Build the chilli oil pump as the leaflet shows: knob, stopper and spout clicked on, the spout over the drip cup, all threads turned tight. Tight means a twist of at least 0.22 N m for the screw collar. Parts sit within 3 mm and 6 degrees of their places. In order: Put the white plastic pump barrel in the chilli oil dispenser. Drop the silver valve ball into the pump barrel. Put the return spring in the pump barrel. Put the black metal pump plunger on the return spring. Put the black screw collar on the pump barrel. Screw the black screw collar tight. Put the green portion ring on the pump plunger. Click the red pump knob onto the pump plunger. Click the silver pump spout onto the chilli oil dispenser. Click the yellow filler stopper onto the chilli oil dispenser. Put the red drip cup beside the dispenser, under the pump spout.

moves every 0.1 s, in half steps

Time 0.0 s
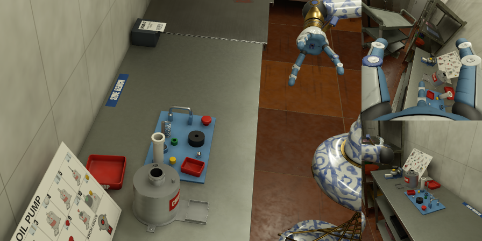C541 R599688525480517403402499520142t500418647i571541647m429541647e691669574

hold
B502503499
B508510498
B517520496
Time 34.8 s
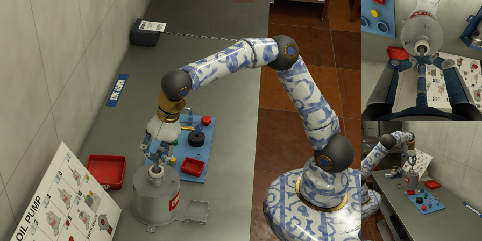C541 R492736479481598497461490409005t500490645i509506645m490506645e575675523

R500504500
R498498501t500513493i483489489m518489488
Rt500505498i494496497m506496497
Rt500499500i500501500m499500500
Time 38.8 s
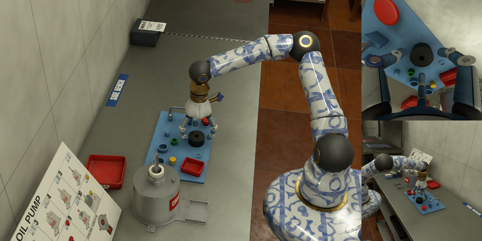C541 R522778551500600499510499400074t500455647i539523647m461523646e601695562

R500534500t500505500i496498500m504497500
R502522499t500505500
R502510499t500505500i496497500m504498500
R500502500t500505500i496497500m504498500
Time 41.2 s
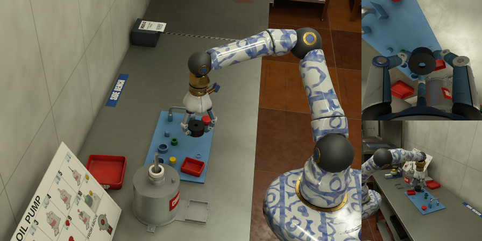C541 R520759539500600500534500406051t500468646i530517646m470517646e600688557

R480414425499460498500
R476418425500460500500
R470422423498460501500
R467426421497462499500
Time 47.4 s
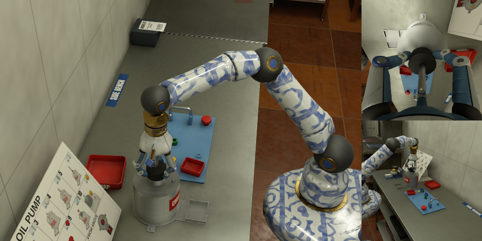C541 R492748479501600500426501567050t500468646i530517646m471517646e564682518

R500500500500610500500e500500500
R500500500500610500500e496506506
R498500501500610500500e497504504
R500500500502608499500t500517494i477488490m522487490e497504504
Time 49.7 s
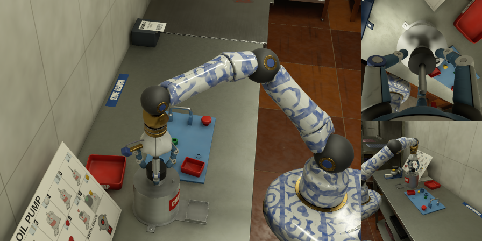C541 R492749479500600500483500599064t500460646i535520647m465520646e563684520

R501500502499388498500
R500500500499388498500
R500500500500390500500
R501500502500390500500
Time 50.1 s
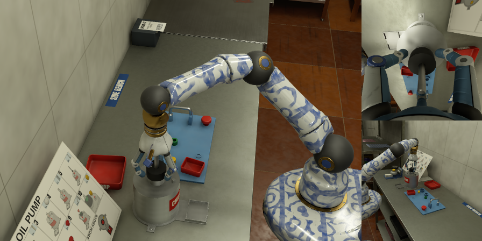C541 R492748479500600500417500555064t500460646i535520647m465520646e560689524

R501500502500388500500
R500500500500388500500
R500500500500388500500
R500500500499390498500
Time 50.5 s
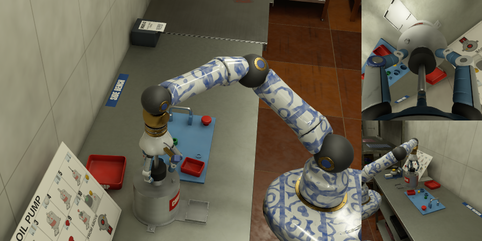C541 R492748479500600500403500476064t500460646i535520647m465520646e558694528

R500500500499390498500
R500500500500388500500e485530511
R501500502500388500500
R500500500500388500500
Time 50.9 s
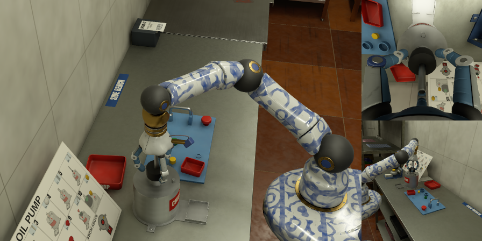C541 R492748479500600500451500413064t500460646i535520647m465520646e555700530

R500500500500388500500e495512503
R500500500500390500500
R500500500500390500500e497502499
R500500500500388500500e501494497
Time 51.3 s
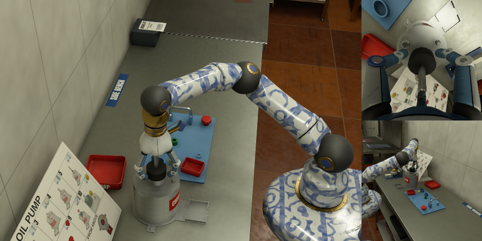C541 R492749479500600500530500405064t500460646i535520647m465520646e554702531

R500500500500388500500
R500500500500388500500e499498498
R497500499500388500500
R499498498500390500500e499498498
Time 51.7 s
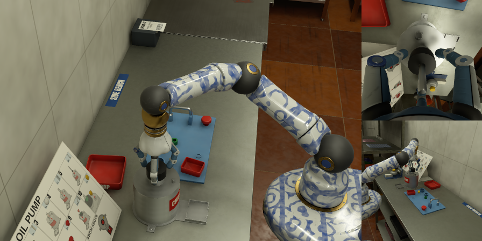C541 R492749479500600500585500448064t500460646i535520647m465520646e554702530

R500500500497392499500t500502500i497499500m502499500e502498499
R500500500498402501500t500504500i496498500m504498500
R500498500500420500500t500504500i496498500
R500498500500452500500t500504500i496498500m504498500
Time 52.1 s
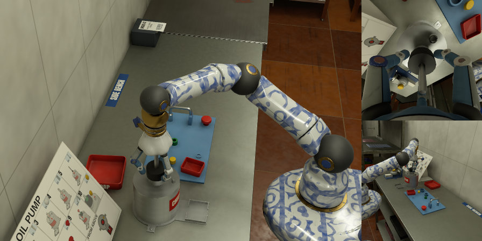C541 R492748479501600500598499520057t500463646i532518647m468518646e554703530

Rt500504500i496498500m503498500
Rt500502500i497498499
Rt500510497i486491495m514492496
R500500500500506500500t500520493i474484488m526486489
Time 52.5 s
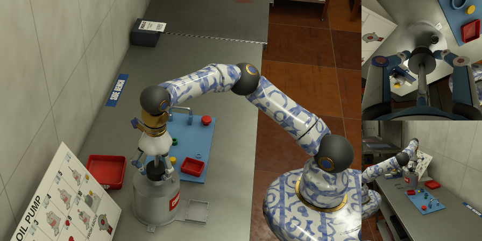C541 R492748479500600499597500523052t500466646i530518646m470517646e553703531

R500500500500532500500t500526489i467480482m533482482
R500500500500562500500t500525490m531482483
R501500502500588500500
R501498502502602499500t500524490m530482484
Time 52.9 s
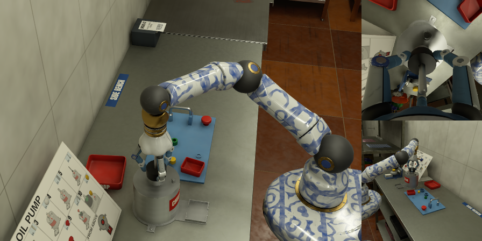C541 R492749479500600499597499474050t500467646i529517646m471517646e555701530

R501498502502608499500i468482483
R501498502500610500500
R501498502500612500500
R501498502500612500500
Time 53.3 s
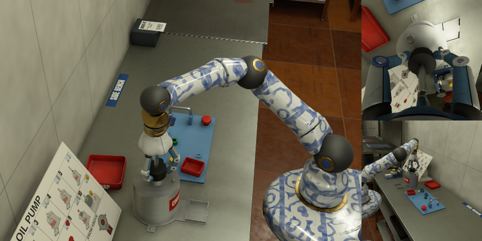C541 R492749479501600499547499412050t500467645i529517646m471517646e557695528

R502498499502610499500
R502498499502610499500
R502498499500610500500
R502498499501610502500
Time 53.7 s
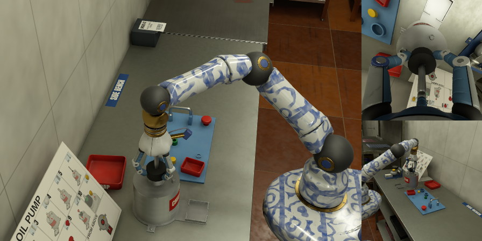C541 R492749479500600499469499405050t500467645i529517646m471517646e560690525

R502498499500610500500
R502498499500610500500
R502498499500610500500
R502498499502610499500
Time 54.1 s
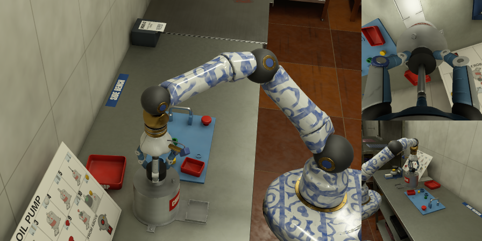C541 R492749479500600499410500457050t500467645i529517646m471517646e563685522

R502498499500610500500
R502498499500610500500
R501498497500610500500e504490489
R501498497500610500500e497500499
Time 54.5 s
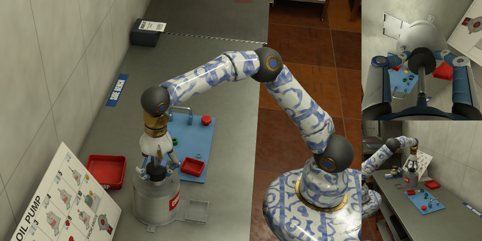C541 R492749479500600500407500535050t500467645i529518646m471517646e564682518

R502498499500612500500
R499498498500612500500e497502499
R499498498500610500500
R500498500500610500500e498502501
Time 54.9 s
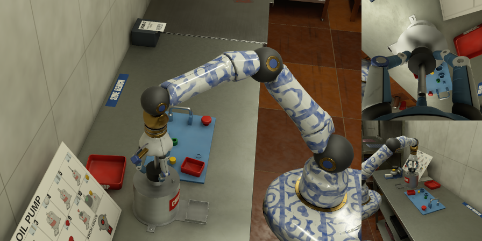C541 R492749479500600500462501592050t500467645i529518646m471517646e564682518

R499498498500610500500e497504504
R500498500500608500500t500518493i475485488m524486489
R500498500500596500500t500506498i491495497m509495497
R499498498500580500500t500499500i500501500m499500500
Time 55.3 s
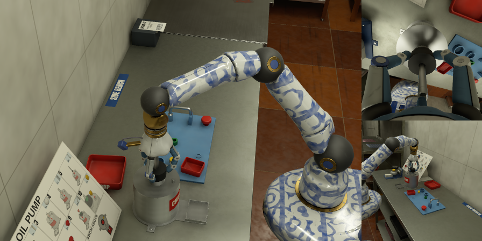C541 R492749479500600500534500594052t500467646i530518646m471517646e565681516

R500498500500548500500t500499500i501501500m499500500
R500498500t500498500m499500500
Rt500498500i501501500m499500500
Rt500497500i502501500m497501500
Ri502501500m497501500
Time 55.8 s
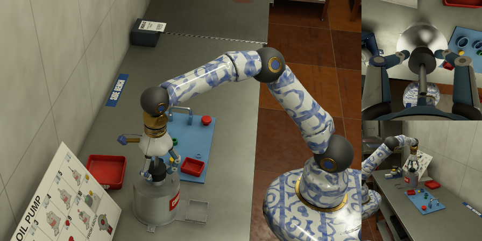C541 R492749479500600500547500588059t500463646i533520646m468519646e565680515

R500500500500494500500
R500500500500468500500t500498500i502501500
R500500500500438500500m499501500
R501500502500414500500t500498501
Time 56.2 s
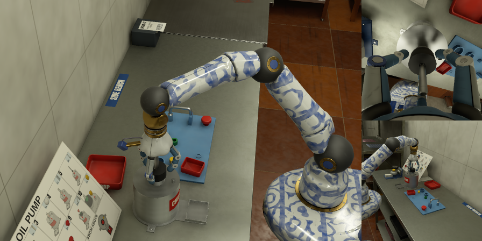C541 R492749479500600500525500597062t500461646i534520646m466519646e564681517

R501500502500398500500
R501500502500392500500m499500501
R500500500499390498500
R502500499499390498500
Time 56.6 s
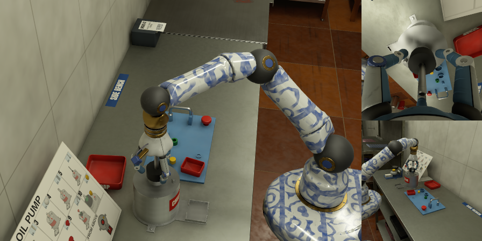C541 R492749479500600500451500587064t500460647i535521646m465520647e562686521

R500500500500390500500
R501500502500390500500
R501500502499390498500
R501500502499392498500
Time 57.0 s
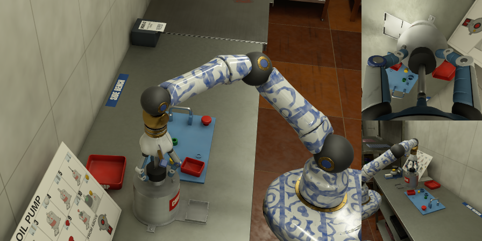C541 R492749479501600500401501514064t500460647i535521646m465520647e560690525

R500500500498392501500
R500500500498390501500
R500500500500390500500
R500500500500390500500e484530512
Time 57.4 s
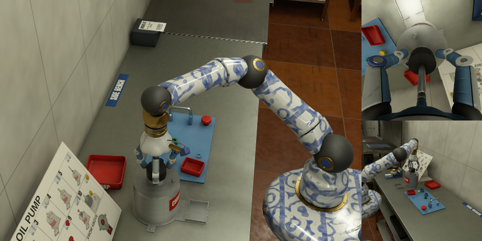C541 R492749479500600499421500438064t500460647i535521646m465520647e557695529

R500500500500390500500
R498500501500390500500
R500500500500390500500
R500500500500390500500
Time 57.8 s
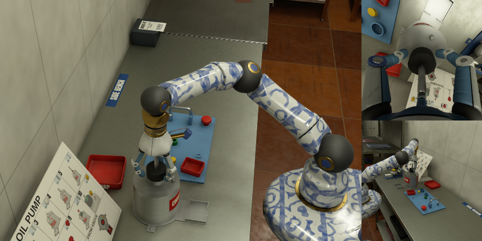C541 R492749479500600499490499400064t500460647i535521646m465520647e555701531

R500500500500390500500e496506500
R500500500500390500500
R500500500500390500500e501496497
R500500500500392500500
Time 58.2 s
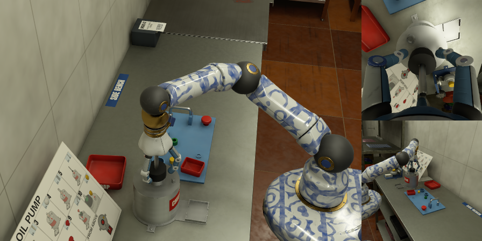C541 R492749479501600499565499424064t500460647i535521646m465520647e554702531

R500498500500392500500e503494496
R500500500500390500500
R500500500498392501500t500503500i498498501m503499500e498502501
R499500498498402501500t500505500i496497501m505497500
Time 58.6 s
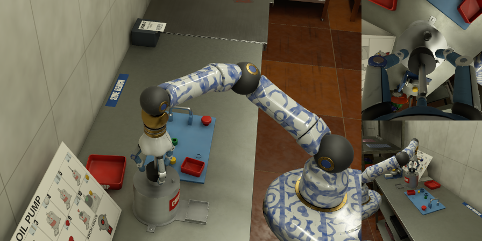C541 R492749479501600499600499493062t500461647i534520647m466519647e554703531

R500500500500420500500t500505500i496497500
R502500499500454500500t500505500i495497500m505497500
R500500500500484500500t500503499i495497498m505497498
Rt500513496i483490494m518491494
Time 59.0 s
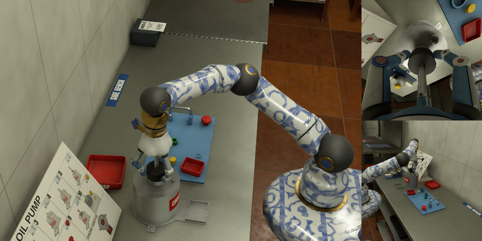C541 R492749479501600499598499522054t500465647i530518647m469517647e553704531

Rt500523491i472484486m529484486
R500498500500506500500t500526489i468481483m533482482
R500498500500532500500
R500498500500562500500i470482484
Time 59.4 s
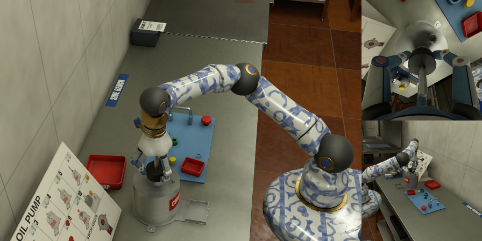C541 R492749479501600499600499506050t500467646i529516646m471517646e553703531

R500496500500588500500t500524490i469483484m531481483
R501496502501602502500i468483483m531480483
R501496502501608502500
R503496501500610500500
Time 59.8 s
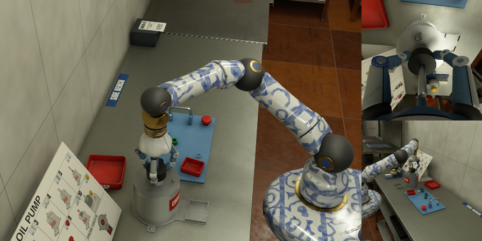C541 R492750479500600499578499437050t500467646i529517646m471517646e556699530

R500496500500610500500
R500496500502610499500
R500496500502610499500
R500496500500610500500
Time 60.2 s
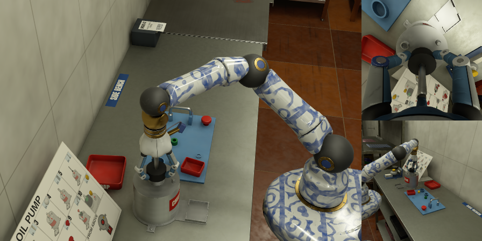C541 R492750479501600500508500400050t500467646i529516646m471517646e558693527

R502496499500610500500
R502496499500610500500
R502496499502610499500
R502496499502610499500
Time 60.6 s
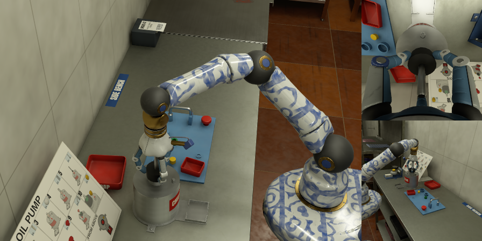C541 R492750479501600500433500425050t500467646i529517646m471517646e561688524

R502496499500610500500
R502496499500610500500
R502496499500610500500
R502496499502610499500
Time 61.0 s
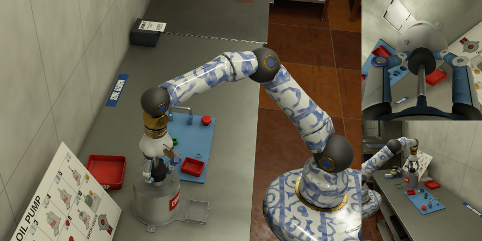C541 R492750479500600499400500497050t500467646i529517646m471517646e563684520

R500496500502608499500e504488485
R500496500500608500500m531479483e503494492
R502496499500610500500e501498497
R502496499500612500500e500502500
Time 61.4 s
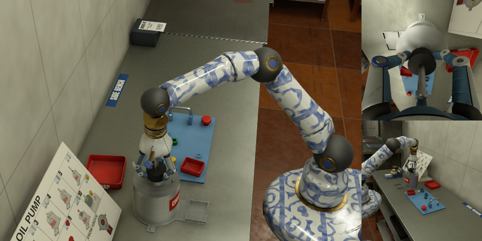C541 R492750479501600500428501570050t500467646i529517646m471517646e564682518

R500496500500610500500e498502501
R500496500500610500500e498502501
R500496500500610500500e498500501
R502496499500608500500t500519493i476487489m524484488e499498498
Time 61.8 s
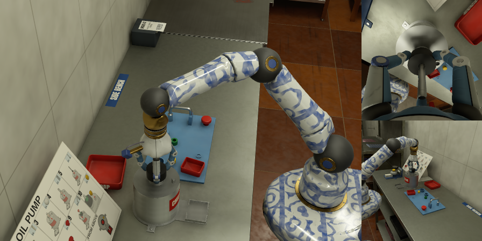C541 R492750479500600500491500600050t500467646i529517646m470517646e564682518

R502496499500596500500t500507498i491495497m509494497
R502496499500580500500t500499500i500500501m499500500
R502496499500546500500t500499500i501500500m499500500
R500496500500516500500t500499500i501501500m499500500
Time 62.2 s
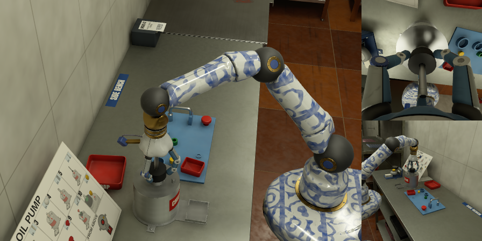C541 R492750479500600499545500589055t500465646i531517647m469518646e565681516

R500498500t500498500i501501499m498500500
R500500500500500500500t500496500i502502499m497501500
Rt500497500m497501500
hold
Rt500499500i501501501m499501500
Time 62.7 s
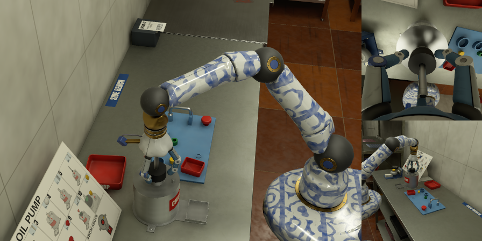C541 R492750479500600499546500589063t500461646i534520646m465519646e565681516

Rt500499500i501501501
hold
Rt500499500i501500500
hold
Rt500499501
R500498500500494500500
R502498499500468500500
R502500499500438500500
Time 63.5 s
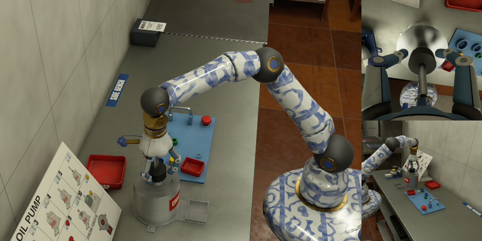C541 R492750479500600500537500593064t500460647i535520646m465520646e564681517

R500502500500414500500
R499500503500398500500
R501500502500392500500
R500500500500390500500
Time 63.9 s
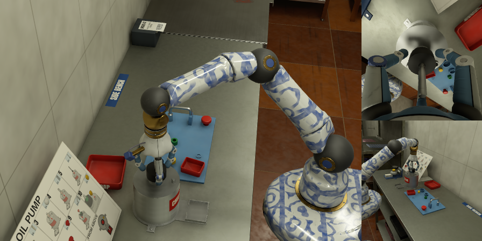C541 R492750479500600500468500595064t500460647i535520646m465520646e562685521

R500500500499390498500
R500500500499390498500
R501500502500390500500
R501500502500390500500
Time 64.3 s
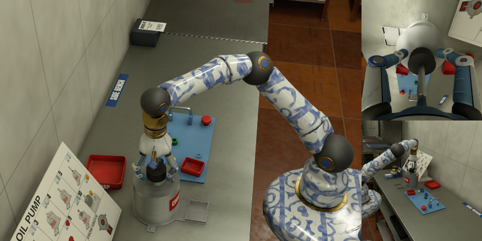C541 R492750479500600500409501542064t500460647i535520646m465520646e560690525

R501500502500390500500
R500500500500392500500
R500500500499390498500
R500500500499390498500
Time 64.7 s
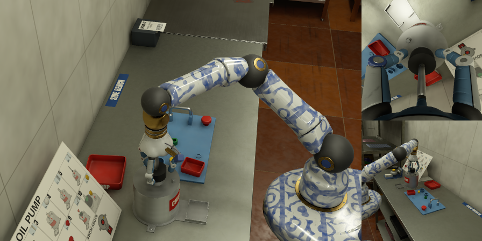C541 R492750479500600500407500464064t500460647i535520646m465520646e557695528

R500500500500390500500
R501500502500390500500
R501500502500390500500
R500500500500390500500e486530509
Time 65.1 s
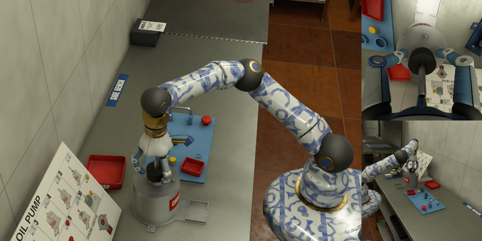C541 R492750479500600500453500412064t500460647i535520646m465520646e555700530

R500500500500390500500e491518504
R497500499499390498500e497504499
R500500500500392500500
R500500500500390500500e502498499
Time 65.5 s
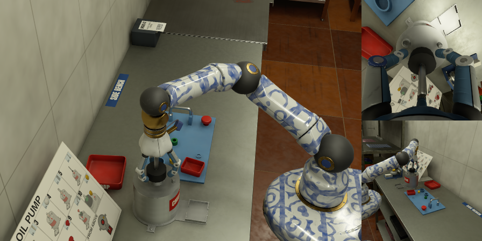C541 R492750479501600499540499408064t500460647i535520646m465520646e554703531

R500500500500390500500
R499498498500390500500e504496498
R500500500498390501500
R500500500498392501500t500504500i498499500m502499500e499502503
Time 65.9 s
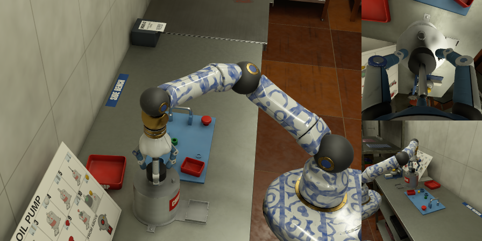C541 R492750479500600499594499466064t500460647i535520646m465520646e554703531

R500500500500404500500t500506500i496498500m504498500
R500500500500422500500t500506500i496498500m504498500
R500500500500454500500t500505500i496498500m504498500
R500498500500482500500t500501500i499499500m501500500
